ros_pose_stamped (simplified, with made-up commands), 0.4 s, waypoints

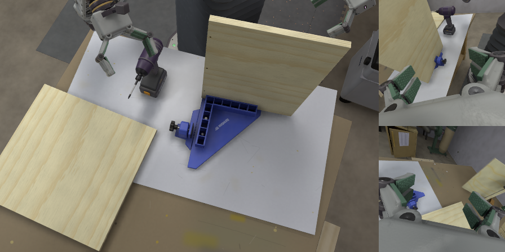R 448 -578 458, 88 -1 -47, 8 -99 15, 112. L 525 20 339, -17 -79 -59, -97 23 -3, 112. Camera 877 -660 1207, -27 16 -95, 50 87 0
right_pose: {position: {x: 0.4476, y: -0.5780, z: 0.4578}, orientation: {x: 0.855, y: 0.073, z: 0.512, w: 0.047}}
right_gripper: {position: 0.1119}
left_pose: {position: {x: 0.5252, y: 0.0195, z: 0.3395}, orientation: {x: 0.547, y: -0.703, z: 0.292, w: 0.349}}
left_gripper: {position: 0.1120}

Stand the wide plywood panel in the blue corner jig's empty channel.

right_pose: {position: {x: 0.3507, y: -0.6687, z: 0.3960}, orientation: {x: 0.814, y: -0.093, z: 0.566, w: -0.092}}
right_gripper: {position: 0.0749}
left_pose: {position: {x: 0.5246, y: 0.0195, z: 0.3401}, orientation: {x: 0.546, y: -0.703, z: 0.293, w: 0.349}}
